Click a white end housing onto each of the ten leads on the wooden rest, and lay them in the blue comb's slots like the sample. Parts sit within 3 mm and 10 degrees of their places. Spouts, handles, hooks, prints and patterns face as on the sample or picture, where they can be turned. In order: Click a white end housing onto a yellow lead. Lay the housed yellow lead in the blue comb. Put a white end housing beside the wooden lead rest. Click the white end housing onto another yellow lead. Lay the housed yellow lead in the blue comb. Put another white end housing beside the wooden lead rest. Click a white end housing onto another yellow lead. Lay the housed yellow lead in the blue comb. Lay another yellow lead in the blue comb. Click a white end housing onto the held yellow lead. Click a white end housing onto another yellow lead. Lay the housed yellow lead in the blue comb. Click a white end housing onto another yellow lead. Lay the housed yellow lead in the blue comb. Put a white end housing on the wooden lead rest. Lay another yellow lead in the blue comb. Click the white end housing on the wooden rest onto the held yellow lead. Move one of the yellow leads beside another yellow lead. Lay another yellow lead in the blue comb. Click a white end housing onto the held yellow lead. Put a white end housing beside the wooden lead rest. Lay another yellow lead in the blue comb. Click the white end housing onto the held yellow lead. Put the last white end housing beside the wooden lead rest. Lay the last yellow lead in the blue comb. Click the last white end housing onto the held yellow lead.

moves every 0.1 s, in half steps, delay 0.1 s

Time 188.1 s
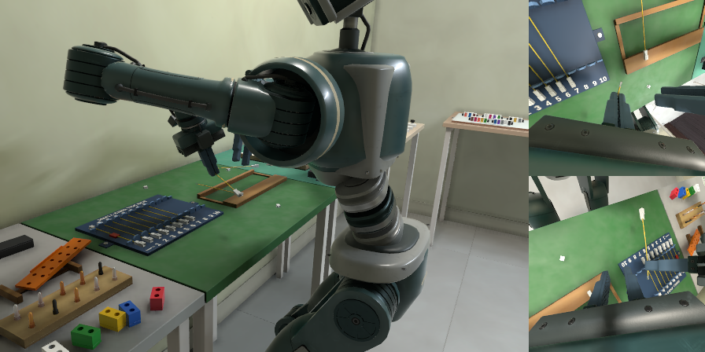C517 R494583530499585447426464443039e553541605 L472584514525596510591474533001e433515438

R573566520490524445500 L494550494487556541500e516484575
R573564518488526447500 L496544496493548538500
R569562515486526451500 L498532506498538528500
R559554515485524459500 L499518518499522516500
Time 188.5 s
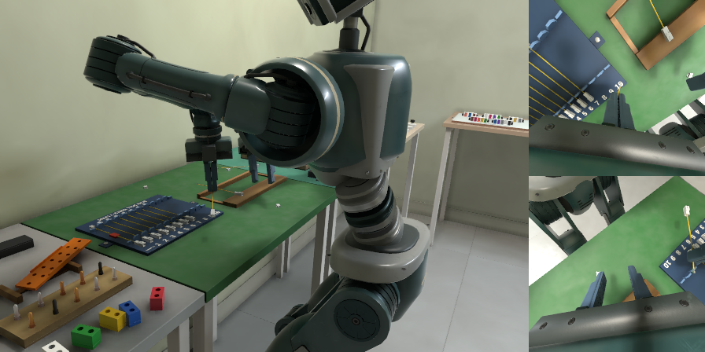C517 R509597533518576437408490461040e562546605 L471593515502600500600498503001e436513452

R543540511486520469500 L498510524499510508500
R526524506491512481500 L500504520
R510510503497506492500 L501500512
R504504500 L500500506
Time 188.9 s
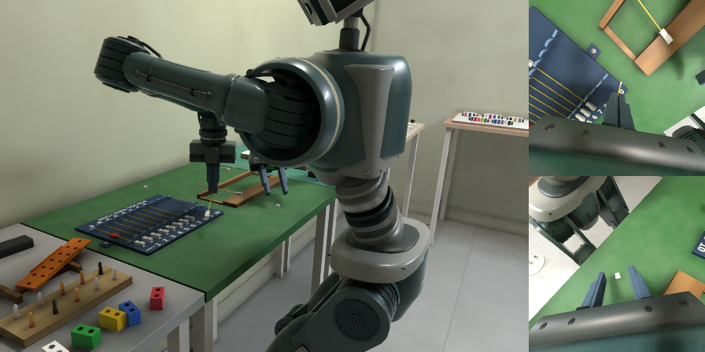C517 R514601534522570432405500469040e567547605 L471593518500600500600500500001e438513456

L500500502
R500500500
hold
hold
R500502498500500500478
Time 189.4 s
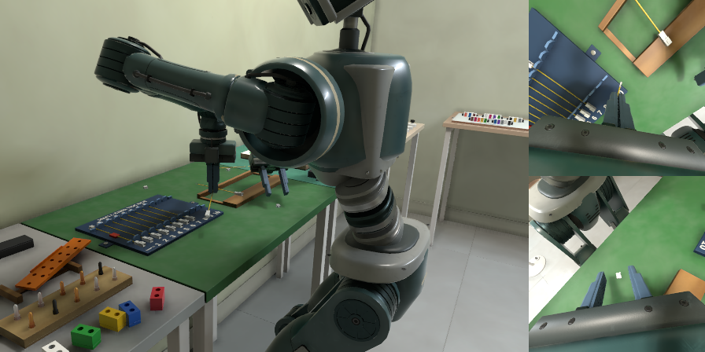C517 R514601535522570432405500469040e568547605 L471593518500600500600500501001e438513456

R502506494
R505516492
R505524490
R502528494
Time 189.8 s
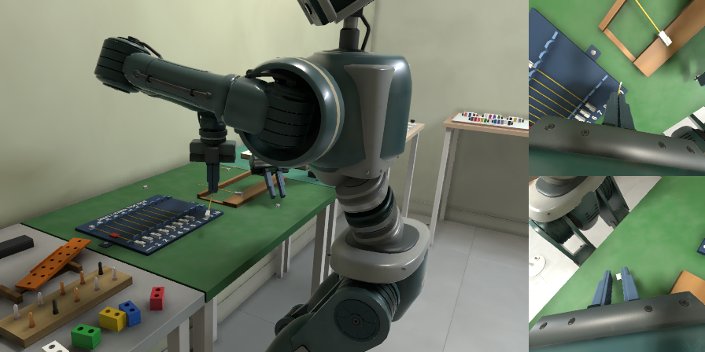C517 R514605533522570432405500469018e567549604 L471593518500600500600500501001e438513456

R500528498e494504500
R500520500
R500510500
hold
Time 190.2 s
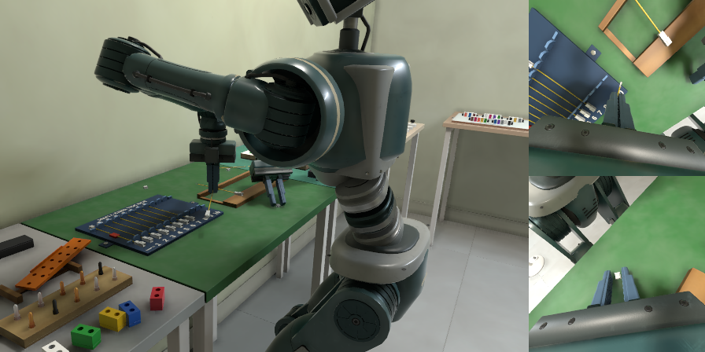C517 R515608533522570432405500469018e566549604 L471593518500600500600500501001e438513456

R500506500500500500482
hold
hold
hold
hold
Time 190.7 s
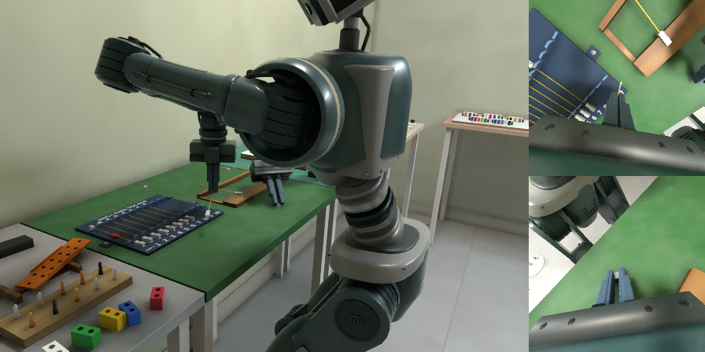C517 R515608533522569431405500469009e566550604 L471593518500600500600500501001e438513456

hold
R498504500
hold
R500490500
R500468500
R498446500
R496436500500502500500
R482444501500506498500
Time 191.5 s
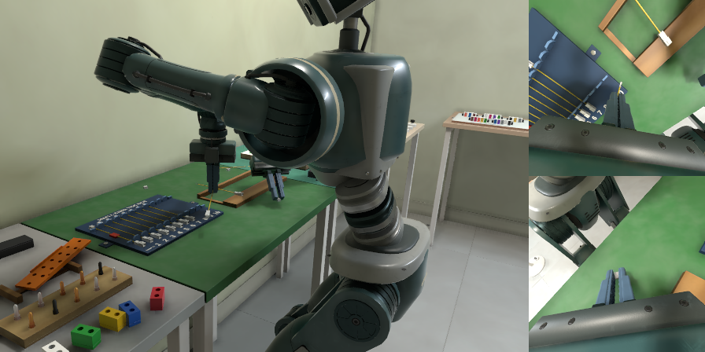C517 R514599533521570432405500470009e568546605 L471593518500600500600500501001e438513456

R456466505500512498500
R425486506498520500500
R403496509498528500500
R395500508500530500500
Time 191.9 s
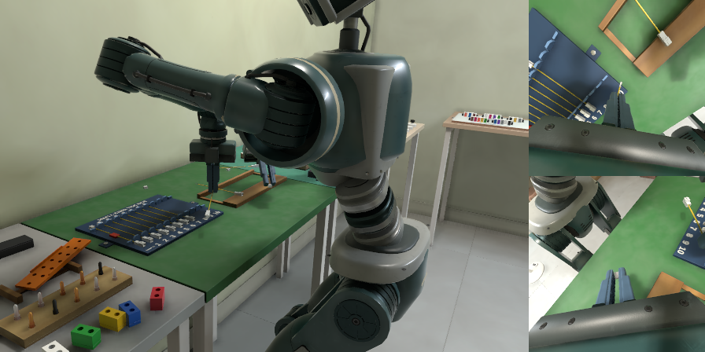C517 R503594534514569429402500480009e561547605 L471593518500600500600500501001e438513456

R403500505502528502500e450500494
R424500496500522502500e458502493
R457500483500514500500e472504494
R480500474
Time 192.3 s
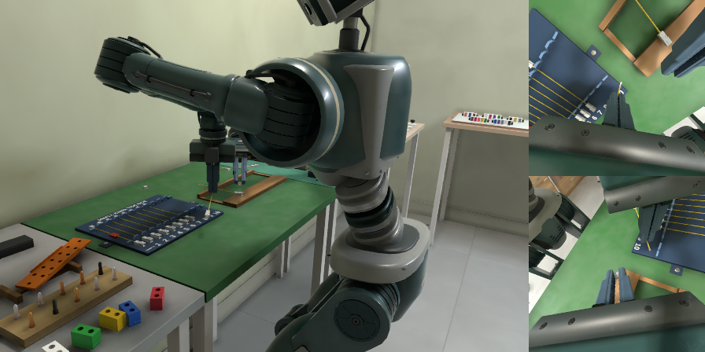C517 R485594534502569428400500498009e552548603 L471593518500600500600500501001e438513456

R494500479
R499500488
hold
hold
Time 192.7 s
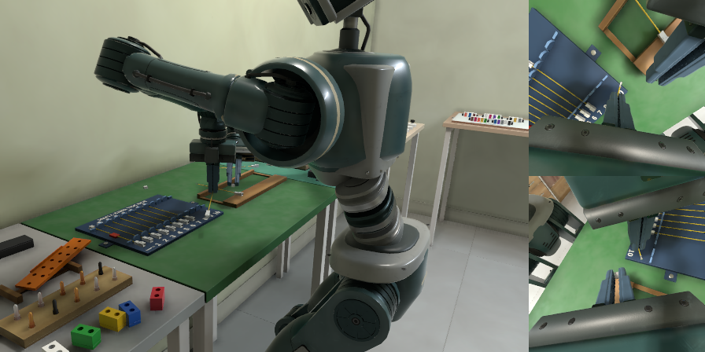C517 R483594530501570428400500499009e550548603 L471593518500600500600500501001e438513456

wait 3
L504500500
L510500501
L526500500500502500500
L538500499
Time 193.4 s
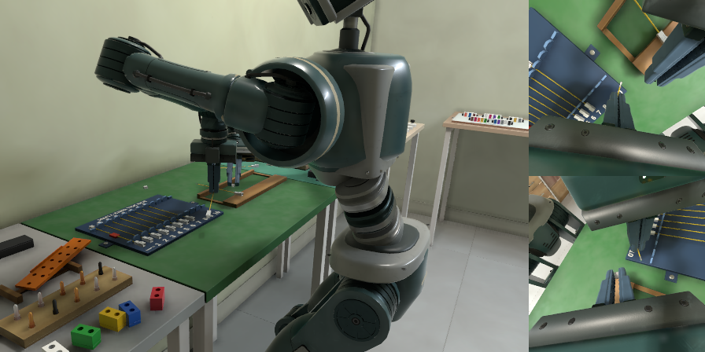C517 R483594530501569428400500499009e550548603 L472593519500600500600500501001e438513458

L546502504
L544502507500502500500
L533500511
L517500509
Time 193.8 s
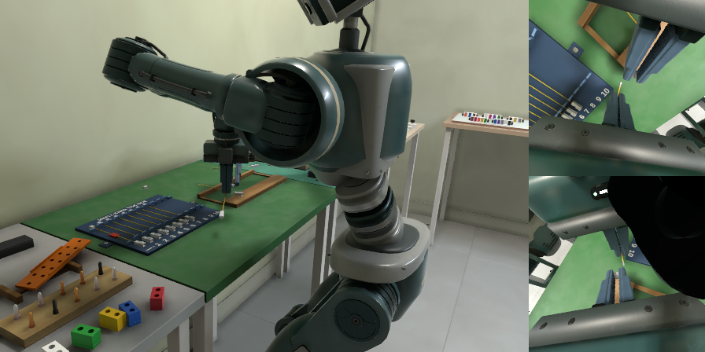C517 R483594530501569428400500499009e550548603 L482594520500600500600500499001e441513463

L506500506
hold
hold
L500500500
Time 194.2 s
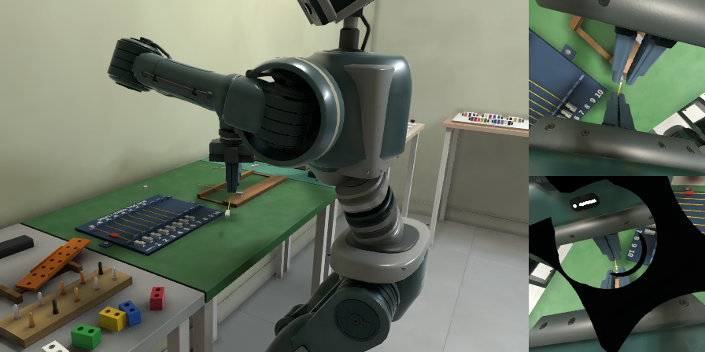C517 R483594530501569428400500499009e550548603 L483594521500600500600500499001e441513464

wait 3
L500500500500498500500
hold
L502500502
L502500504e504492504
L502500506
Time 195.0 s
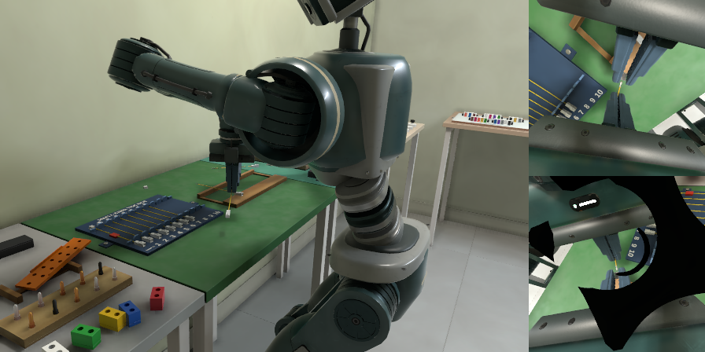C517 R483594530501569428400500499009e550548603 L483594521500600500600500500001e441513465

L499500508
L500500506
L500500504
hold
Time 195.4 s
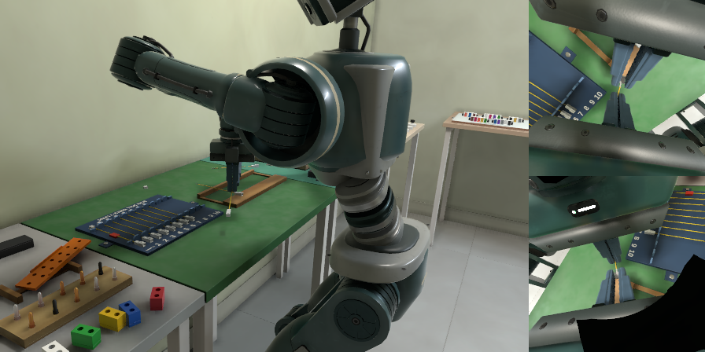C517 R483594530501569428400500499009e550548603 L483594522500600500600500500001e442513466

L500500502
hold
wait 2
L500500502
L500500504
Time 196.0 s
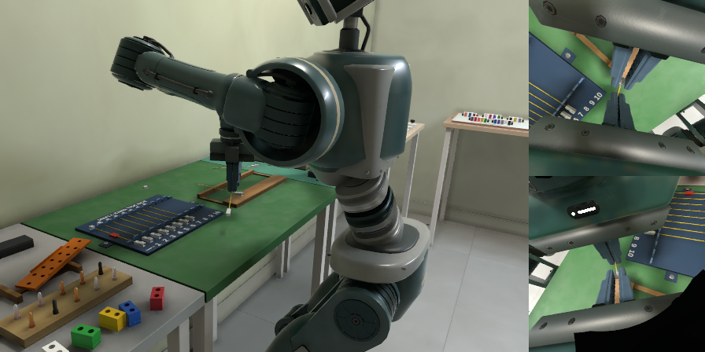C517 R483594530501569428400500499009e550548603 L483594523500600500600500500001e442513466

R500500498 L499500508
R502500494 L499500512502498500500
R503500492498500500500 L499498512
R503498488496500500500 L499498514504500500500
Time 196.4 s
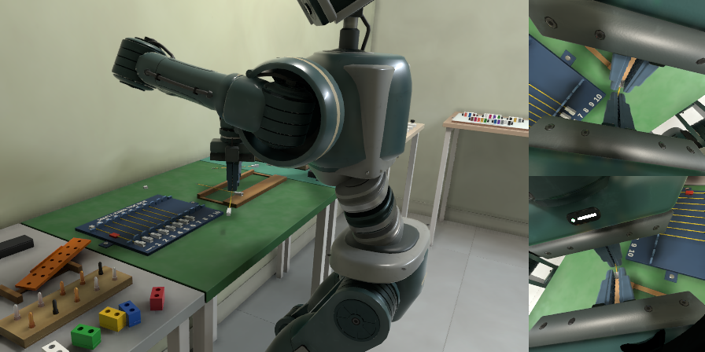C517 R483594530500570428400500500009e550548603 L483594524500600500600500500001e442513467

R503498484 L499498516
R503498482 L499496516506500500500
L499496516
hold
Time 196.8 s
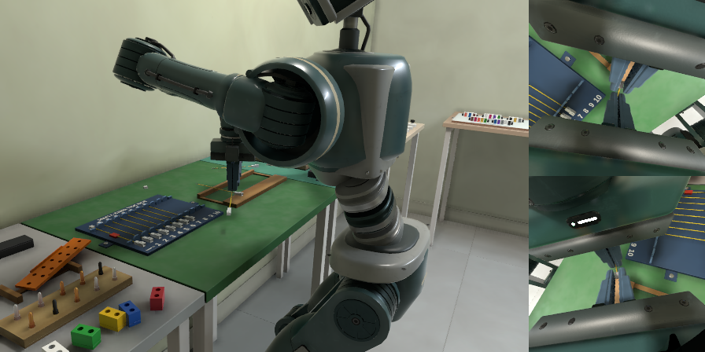C517 R483594530500570429400500500009e550548603 L483594524500600500600500500001e443513467

R503500486 L499498512
R501500488 L499498508504500500500
R500500494 L498498502502500500500
R500500500500500500500 L498500498500498500500
R500502502 L500500496
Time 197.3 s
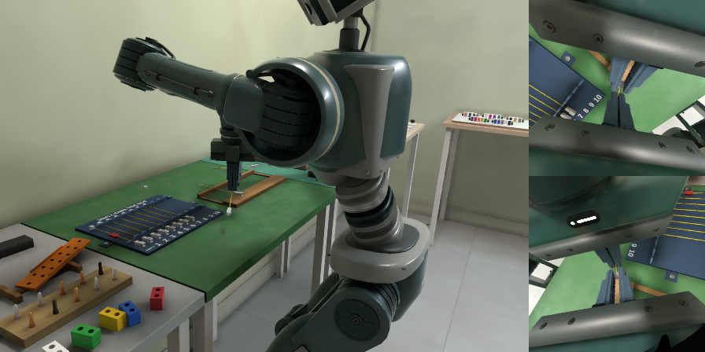C517 R483594530500569428400500500009e550548603 L483594524500600499600500500001e443513467

R500502504 L500500494
hold
hold
hold
